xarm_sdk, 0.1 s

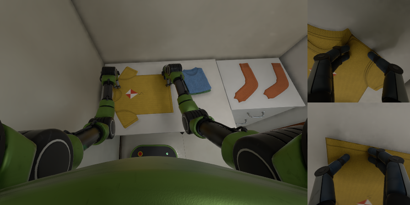R 652 -99 798, 0 0 -100, -94 -34 0, 42, tips 0 -30 145, 12 29 146, -12 29 146. L 634 276 798, 0 0 -100, 97 23 0, 42, tips 0 30 145, 12 -29 147, -12 -29 147. Base. Camera 93 0 1657, 40 0 -91, 0 -100 0
right.set_servo_cartesian([651.5, -99.4, 798.2, -180.0, 0.0, -70.0])
right.set_gripper_position(284)
right.move_thumb(0.0, -30.0, 145.3)
right.move_index(11.5, 29.2, 146.4)
right.move_middle(-11.5, 29.2, 146.5)
left.set_servo_cartesian([633.7, 275.7, 798.3, -180.0, 0.0, 103.1])
left.set_gripper_position(283)
left.move_thumb(0.0, 30.1, 145.1)
left.move_index(11.5, -29.0, 146.6)
left.move_middle(-11.5, -29.0, 146.6)
base.move(0.0, 0.0, 0.0)

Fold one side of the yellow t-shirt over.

right.set_servo_cartesian([651.4, -100.1, 795.5, -180.0, 0.0, -70.0])
right.set_gripper_position(280)
right.move_thumb(0.0, -30.8, 145.5)
right.move_index(11.5, 29.1, 146.4)
right.move_middle(-11.5, 29.1, 146.4)
left.set_servo_cartesian([633.3, 275.9, 795.5, -180.0, 0.0, 103.1])
left.set_gripper_position(282)
left.move_thumb(0.0, 30.2, 145.1)
left.move_index(11.5, -28.3, 146.4)
left.move_middle(-11.5, -28.3, 146.4)
